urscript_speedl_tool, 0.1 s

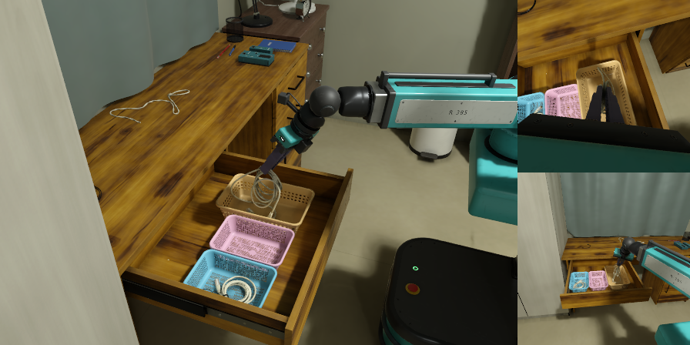R 17 713 1001, -50 85 20, 63 19 75, 9. Camera 878, -1 59 81, 100 1 0

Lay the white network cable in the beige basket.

speedl(in_tool([-0.097, -0.018, 0.129, 0.01, 0.01, -0.44]), a=5)
rq_move(240)
